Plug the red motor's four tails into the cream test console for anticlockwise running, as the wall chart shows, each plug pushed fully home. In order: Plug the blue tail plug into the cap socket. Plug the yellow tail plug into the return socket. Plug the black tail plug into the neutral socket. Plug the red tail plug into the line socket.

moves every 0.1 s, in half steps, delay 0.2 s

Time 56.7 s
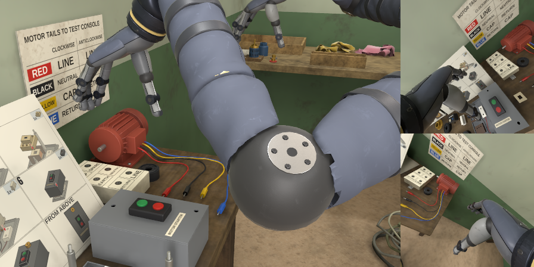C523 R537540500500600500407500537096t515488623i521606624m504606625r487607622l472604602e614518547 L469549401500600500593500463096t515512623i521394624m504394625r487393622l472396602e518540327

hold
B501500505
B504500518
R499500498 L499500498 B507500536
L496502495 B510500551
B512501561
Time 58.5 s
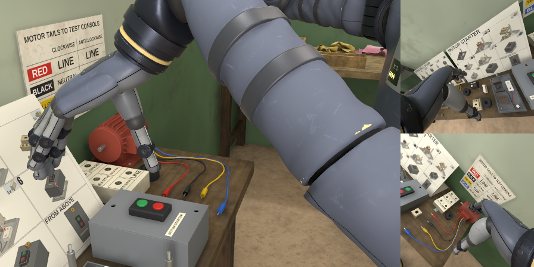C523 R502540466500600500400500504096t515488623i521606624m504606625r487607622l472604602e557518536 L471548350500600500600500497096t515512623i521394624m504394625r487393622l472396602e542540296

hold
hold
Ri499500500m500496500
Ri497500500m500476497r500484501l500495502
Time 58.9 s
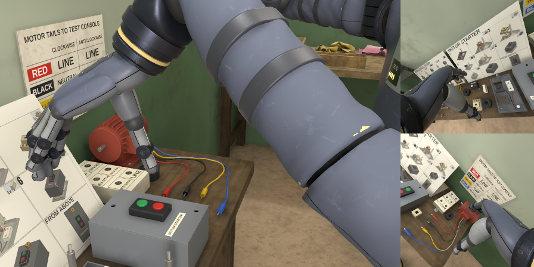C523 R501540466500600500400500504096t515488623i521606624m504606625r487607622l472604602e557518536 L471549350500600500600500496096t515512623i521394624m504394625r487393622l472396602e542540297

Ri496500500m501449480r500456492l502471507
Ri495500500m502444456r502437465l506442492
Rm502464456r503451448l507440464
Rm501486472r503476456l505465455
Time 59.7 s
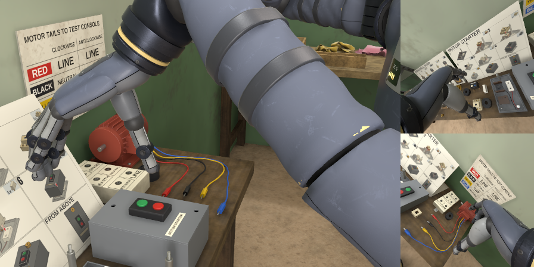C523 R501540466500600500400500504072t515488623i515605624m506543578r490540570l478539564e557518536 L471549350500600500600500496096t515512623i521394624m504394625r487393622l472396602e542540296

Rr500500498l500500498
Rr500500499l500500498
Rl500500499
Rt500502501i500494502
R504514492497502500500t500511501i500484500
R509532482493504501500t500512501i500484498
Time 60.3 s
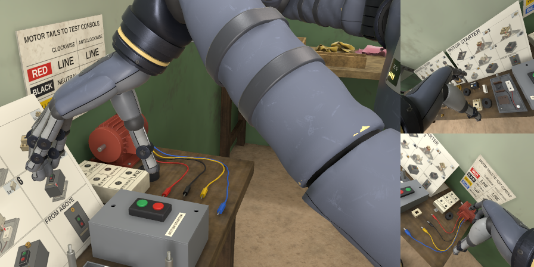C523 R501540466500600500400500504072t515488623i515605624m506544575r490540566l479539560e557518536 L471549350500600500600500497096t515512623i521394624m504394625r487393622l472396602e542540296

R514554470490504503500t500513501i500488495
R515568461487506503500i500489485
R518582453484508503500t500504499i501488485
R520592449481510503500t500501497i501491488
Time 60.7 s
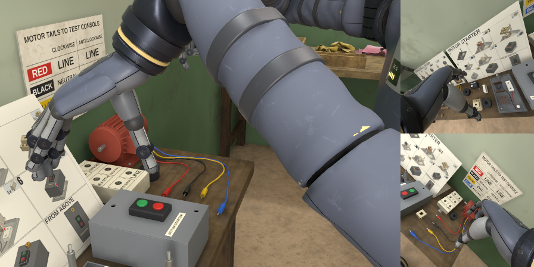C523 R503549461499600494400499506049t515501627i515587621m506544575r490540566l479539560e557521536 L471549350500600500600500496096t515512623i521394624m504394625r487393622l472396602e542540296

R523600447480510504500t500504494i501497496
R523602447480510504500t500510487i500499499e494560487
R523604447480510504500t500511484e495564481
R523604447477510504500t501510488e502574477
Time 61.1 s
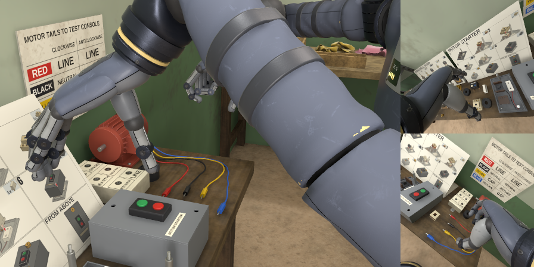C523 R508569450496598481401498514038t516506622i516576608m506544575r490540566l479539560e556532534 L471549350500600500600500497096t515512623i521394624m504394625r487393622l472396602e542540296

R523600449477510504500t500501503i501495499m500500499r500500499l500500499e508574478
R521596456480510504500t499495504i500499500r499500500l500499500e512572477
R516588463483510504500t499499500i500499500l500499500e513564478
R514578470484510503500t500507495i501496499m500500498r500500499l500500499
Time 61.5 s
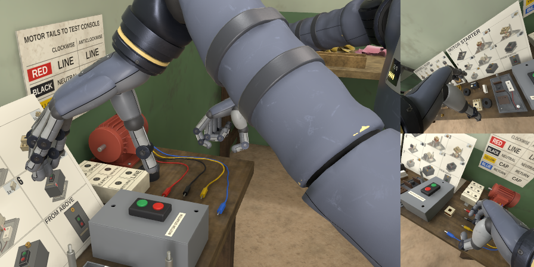C523 R512591438491594466402499521028t516516612i517573607m506544574r490540566l479539559e556547529 L471549350500600500600500496096t515512623i521394624m504394625r487393622l472396602e542540296

R512566477487508503500t501515494i502490497m500500497r500500497l501500497
R509556482487506503500t501502496i500502501m500500501r501500500l500501500
R504546492490504503500r500500501l500500501
R502534499493504501500i498507502
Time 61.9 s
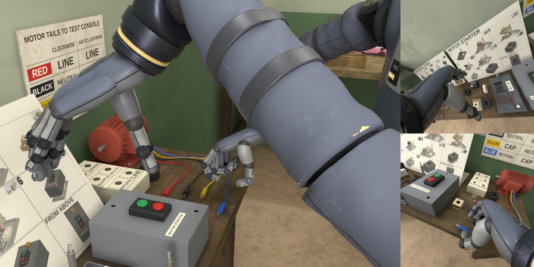C523 R515607431487589456404500528017t516523609i518567605m506544572r490540564l479539558e559559525 L471549350500600500600500496096t515512623i521394624m504394625r487393622l472396602e542540296

R500518500496502501500t500498499i499503500
R500506500
hold
hold
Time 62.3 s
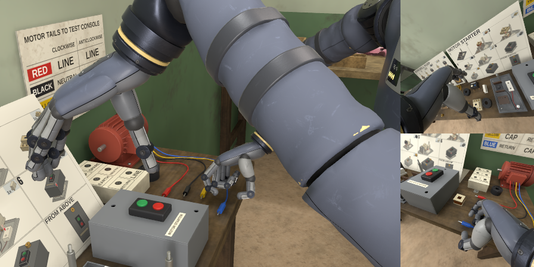C523 R515613430485587452405500530026t516518607i516575608m506544575r490540566l478539559e563564525 L471549350500600500600500496096t515512623i521394624m504394625r487393622l472396602e542540296

R501518502500502500500
R501534502e503510495
R503534500e500508494
R500524500
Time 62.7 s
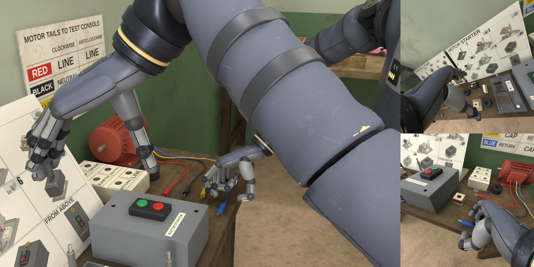C523 R515615431485587452405500530026t516518606i516575608m506544575r490540566l478539559e563564525 L471549350500600500600500496096t515512623i521394624m504394625r487393622l472396602e542540296

R500516500
R500508500t500504500i500496500
R503504500t501511500i501488500
R503502500t501511500
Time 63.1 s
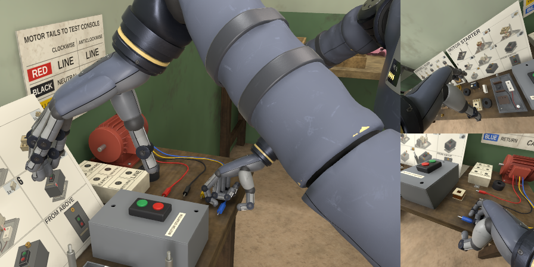C523 R515620430485587452405500530026t516519606i516575608m506544575r490540566l478539559e564566524 L471549350500600500600500497096t515512623i521394624m504394625r487393622l472396602e542541297

R503502500i501493500
R503500500t501504500i501495500
R503500500t500499500i500499499
R503500500t500497499i501495498m500500498r500500499l501500499
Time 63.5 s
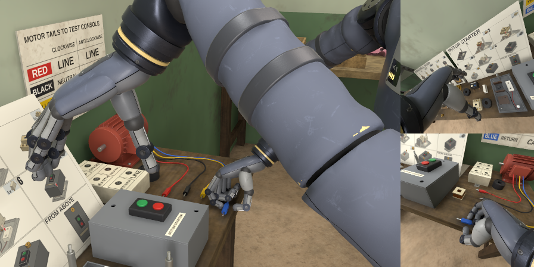C523 R516621431485587452405500530009t517530606i518564608m506544574r490540566l478539559e564566524 L471549350500600500600500496096t515512623i521394624m504394625r487393622l472396602e542541297

Rt500501500i500499500m500499500r500500501l501500500
Rt500503500m500500501
R500502500m500500501r500500501l500500501
Rt500502499i500497499r500500499
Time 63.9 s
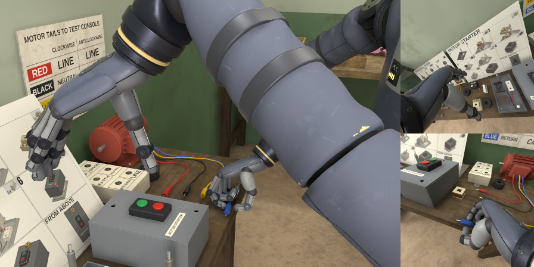C523 R516621431485587452405500530008t517529606i518561607m506543574r490540566l479539559e565567524 L471549350500600500600500496096t515512623i521394624m504394625r487393622l472396602e542541297

R500504500t501505497i501493497m500500497r500500497l500500498
Rt500500499i500499500m500501500r500501500l501500500
R501502502t500504499i500497499m500500499r500501499l500500499
Rt500507498i501494498m500500497r500501498l500501498
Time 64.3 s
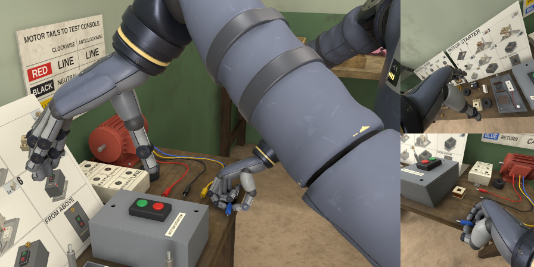C523 R516621431485587452405500530002t518534605i519558606m506543573r490540565l479539559e565567524 L471549350500600500600500496096t515512623i521394624m504394625r487393622l472396602e542541297

Rt501510497i502491496l500500497
Rt501509496i502491496m500500497r500500497l501501497
Rt501510496m500500497r500500497l501501498
R499500498i501491496m500500497l501501498
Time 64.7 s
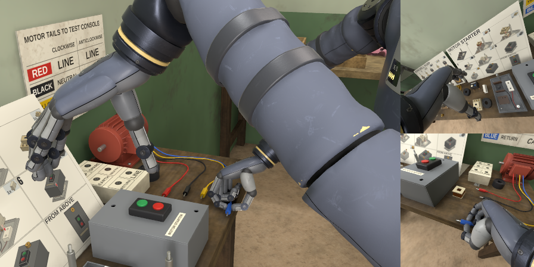C523 R516621431485587452405500530000t518535605i519557607m506543570r490541563l479539557e565567524 L471549350500600500600500496096t515512623i521394624m504394625r487393622l472396602e542541297

R499498498m500500497r500500497l500500498
R499496498t501510495i501490495m500500497l500500498
R500490500
R500480500t501511495m500500497r500501497l500501498
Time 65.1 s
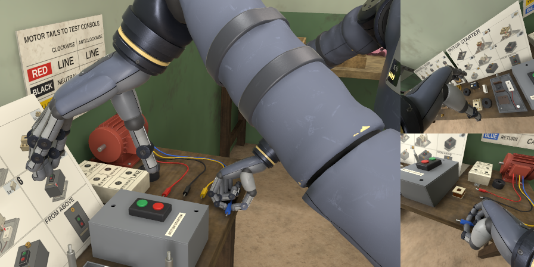C523 R516621431485587452405500530000t518536606i518557607m506543567r490541560l479540554e565567524 L471549350500600500600500496096t515512623i521394624m504394625r487393622l472396602e542541297

R500466500
R500458500
R500458500m500501499r499501499l500501499
R500466500e488484502
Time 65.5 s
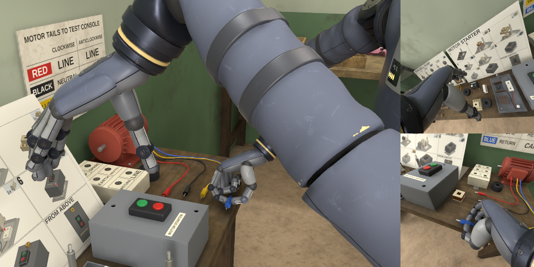C523 R516616431484586452405500531000t518536606i518557608m506543563r490542557l479541552e564565524 L471549350500600500600500496096t515512623i521394624m504394625r487393622l472396602e542541297

R500478500
hold
hold
hold
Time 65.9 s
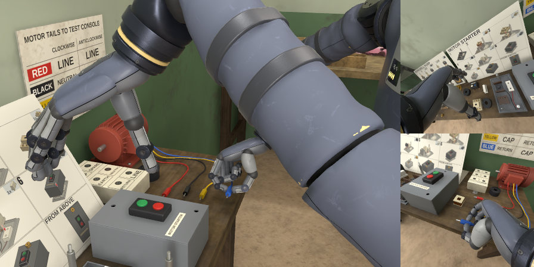C523 R516610431485587452405500531000t518536606i518557608m506544563r490542556l478542551e562563525 L471549350500600500600500496096t515512623i521394624m504394625r487393622l472396602e542540296

R491494502511492504500
R481484505522484510500
R471478506531474518500
R464474510541468523500
R455470512546462527500e463458497
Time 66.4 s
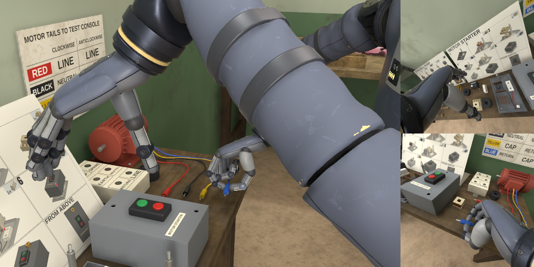C523 R514608431484589458403494525000t518536606i518557608m506544563r490542556l478542551e560561525 L471549350500600500600500496096t515512623i521394624m504394625r487393622l472396602e542540296

R449468514550460528500
R442468515551458530500
R438472516553458529500
R430474520553458529500
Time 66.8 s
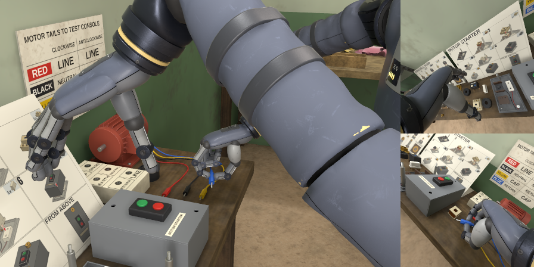C523 R505602435474595484404472492000t518536606i518557608m506544563r490542556l478542551e553553525 L471549350500600500600500497096t515512623i521394624m504394625r487393622l472396602e542540296

R424476522550458528500e479448502
R414480525550458528500e480448501
R405484527547460528500e481454496
R400488527543464526500e481462493
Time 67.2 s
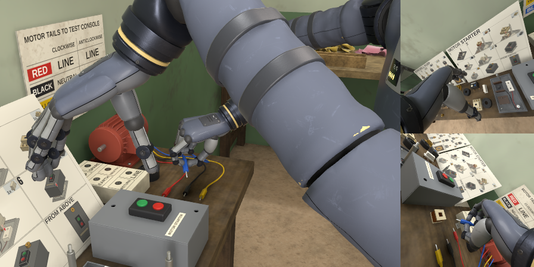C523 R489597440455589509420464451000t518536606i518557608m506544563r490542556l478542551e548543525 L471549350500600500600500497096t515512623i521394624m504394625r487393622l472396602e542540296

R397492530539468522500e478468487
R395498528535472520500e476476481
R394500527532472520500e474482475
R396502525531474518500
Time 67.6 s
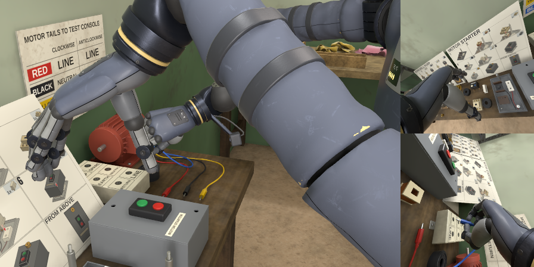C523 R466593446435573521444473422000t518536606i518557608m506544563r490542556l478542551e544534523 L471549350500600500600500497096t515512623i521394624m504394625r487393622l472396602e542540296

R400500524529476515500
R409504519526478515500
R421504515522482513500
R436508504516486510500
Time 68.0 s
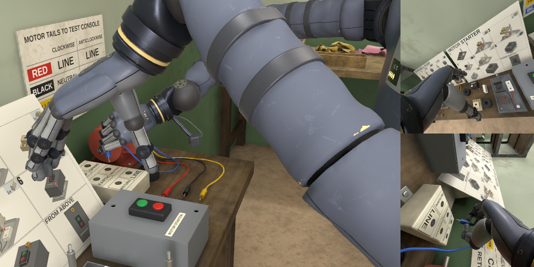C523 R443593452422558523464487408000t518536606i518557608m506544563r490542556l478542551e537531516 L471549350500600500600500496096t515512623i521394624m504394625r487393622l472396602e542540296

R448510494511490507500
R467516489507494505500
R484518490
R495512494
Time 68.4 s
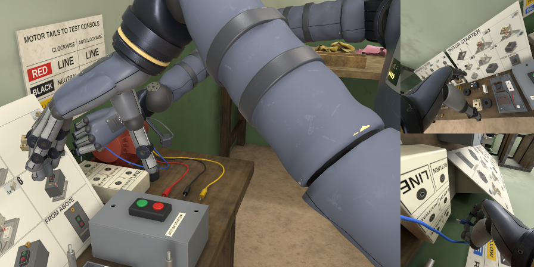C523 R428594453415548521475498403000t518536606i518557608m506544563r490542556l478542551e533535508 L471549350500600500600500497096t515512623i521394624m504394625r487393622l472396602e542540296

hold
hold
R501500502
hold
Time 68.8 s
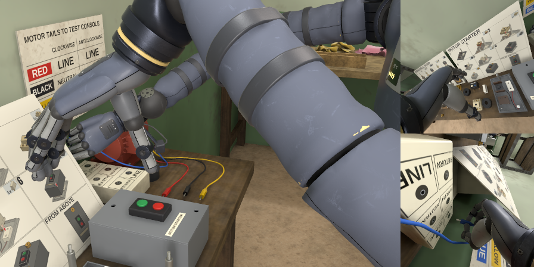C523 R426596452414547520476498403000t518536606i518557608m506544563r490542556l478542551e532539505 L471549350500600500600500496096t515512623i521394624m504394625r487393622l472396602e542540296

hold
R500510497503498500500t502515491i503485491r500501500
R500522494504498502500t502517490i504484490
R500524494m500501500
R500518497t501513492i503487492r500501499
R500512500t501509495i502491495m500501499l500500499
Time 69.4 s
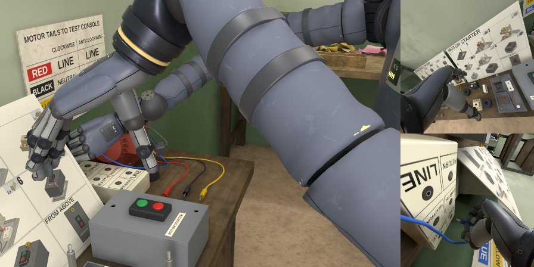C523 R426599451414546520477500403000t518536606i518557608m506544563r490543556l478542551e532541505 L471549350500600500600500496096t515512623i521394624m504394625r487393622l472396602e542540296

R500510500t501508496i502492496
R502510499
R502510499t500508496
R501512502
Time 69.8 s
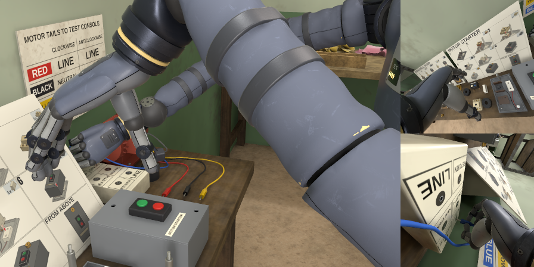C523 R426602451414546520477500403000t518536606i519557608m506546562r490544556l478542550e532544504 L471549350500600500600500496096t515512623i521394624m504394625r487393622l472396602e542540296

R500516503t501510495i501490494m500500501l500500501
R500522503502500499500t502511494i502488493
R500522503t502513493i502487492
R501526502t503515492i502485491l501500500
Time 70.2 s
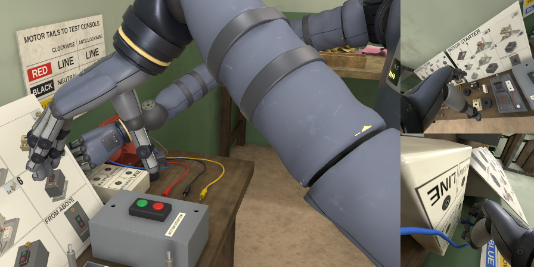C523 R426604451414546520477500403000t517536606i519558608m506546562r490544556l478542550e533546503 L471548349500600500600500496096t515512623i521394624m504394625r487393622l472396602e542540296

R503530503t504516491i498483489
R500528503t505517490i501483488
R498526501i504483489
hold
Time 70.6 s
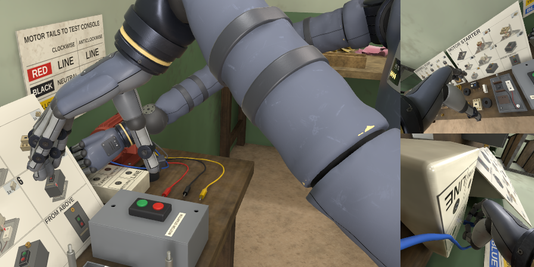C523 R426606451414546521477500403000t515537606i518558608m506546563r490544556l478542551e533549502 L472548349500600500600500496096t515512623i521394624m504394625r487393622l472396602e542540296

R501518502
hold
hold
R501510502
R500502500
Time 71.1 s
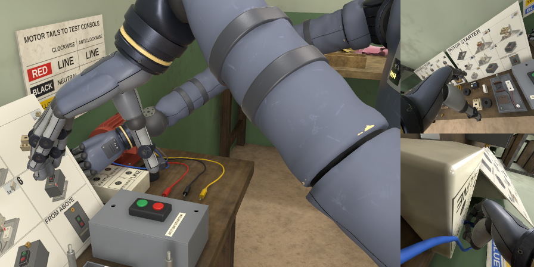C523 R426607451413546521477500403000t515537605i518558608m506546563r490544556l478542551e534551501 L472548349500600500600500496096t515512623i521394624m504394625r487393622l472396602e542540296

R498496501
R500492500
R501492502t503515491i503485490
Rt503513493i503487492
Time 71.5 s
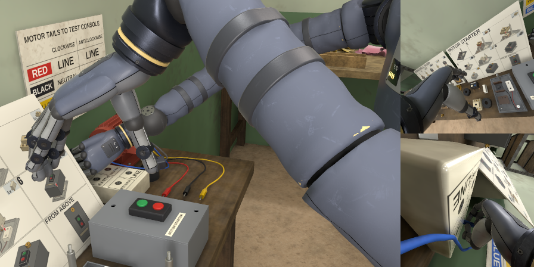C523 R426607451414546521477501403000t516537606i518557608m506546563r490544556l478542551e533549502 L471549350500600500600500497096t515512623i521394624m504394625r487393622l472396602e542540296

Rt502514492i503485491
Rt502516490i503484489
Rt502517490i504483489
R500496500t502513493i503487492
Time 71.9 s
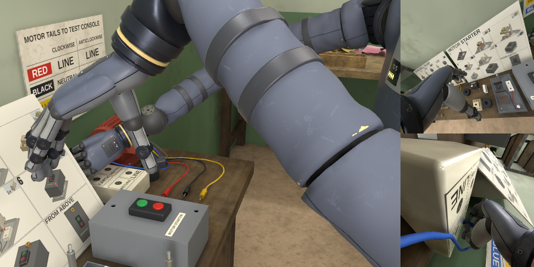C523 R426607451414546521477501403000t517536606i518557608m506546563r490544556l478542551e533549502 L471549350500600500600500497096t515512623i521394624m504394625r487393622l472396602e542540296

R500500500t500505498i500495498
R500502500t500499500i500501500
Rt500497500i500502500
R500502500t500496501i499504500
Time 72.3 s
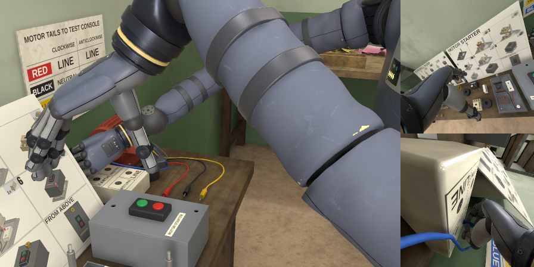C523 R426607451414546521477500403000t517536606i518557609m506546563r490544556l478542551e533549502 L471549350500600500600500496096t515512623i521394624m504394625r487393622l472396602e542540296

R506498498t500496501i499504500
R516490497
R524480501t501499499i500502499m500499504r500499502l500499501
R531472505m500499506r500497504l501498505e504460533
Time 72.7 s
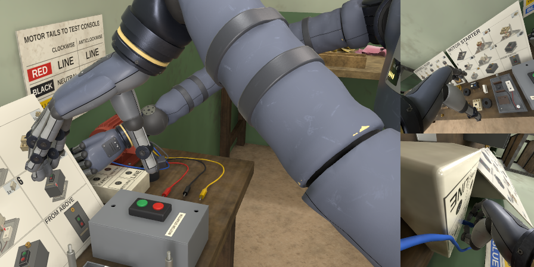C523 R427606450414546521477500403006t517532607i518562609m506546563r490544556l478542551e533549502 L471549350500600500600500496096t515512623i521394624m504394625r487393622l472396602e542540296

R536468506497502500500r500497507l500498504e507456536
R541468505495504497500t500499500m500500506r500499504l501498504
R557468499487512490500m500499505r500500502l500499504
R576468491476520484500m500500502r500500502l501499504
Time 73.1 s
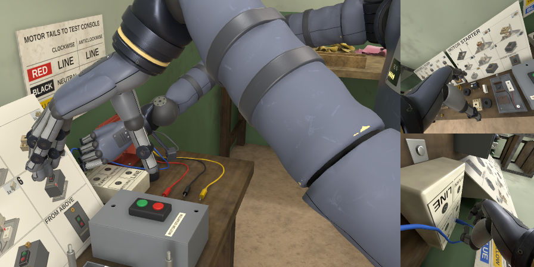C523 R434600451414547521476499403007t518532606i518563608m506544568r490541561l478540555e535541509 L471549350500600500600500497096t515512623i521394624m504394625r487393622l472396602e542540296

R595474480466526479500m500500502
R606480473460532474500t499495501i499504500m500500502r500500502
R609486474453538469500t499488501i499512500m500500502r500500502l500500501e527498532
R607492481449540467500t498485502i498515501m500500502r500500502
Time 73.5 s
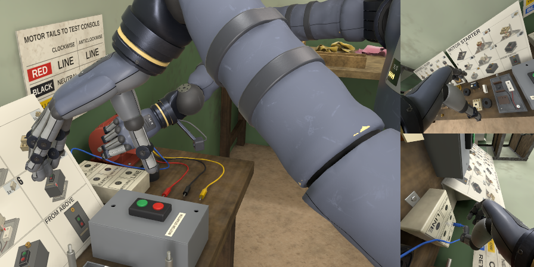C523 R451595449424561523460485410008t518531606i518563608m506544572r490541563l479539559e539533518 L471549350500600500600500496096t515512623i521394624m504394625r487393622l472396602e542540296

R602494487449540467500
R598498496449540467500t499494501r500500501
R591500502449540467500e539516530
R587504507450540469500
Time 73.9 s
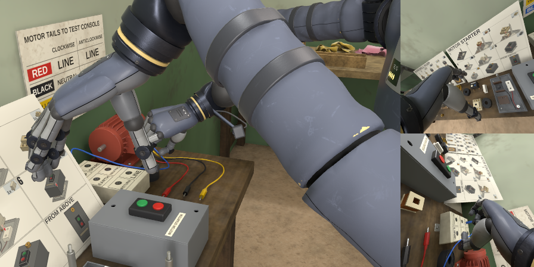C523 R475593445448584514431468435030t516516608i516578609m506544574r490541565l478539559e546536525 L471549349500600500600500496096t515512623i521394624m504394625r487393622l472396602e542540296

R581508510450540469500
R574518511450540466500
R562526511452538468500
R550534510454536471500
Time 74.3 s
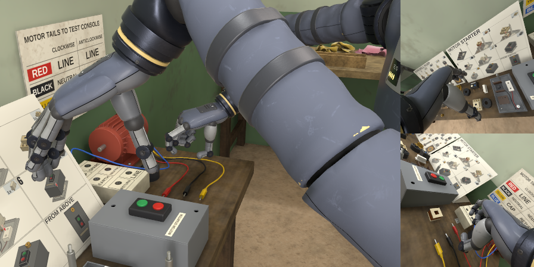C523 R495595446470595492409469471031t516515608i516579609m506544575r490541566l478539560e555540532 L471549350500600500600500496096t515512623i521394624m504394625r487393622l472396602e542540296

R538540507460532474500
R525542505465528477500e525516508
R512542505470524480500e517512504
R507542505476520484500
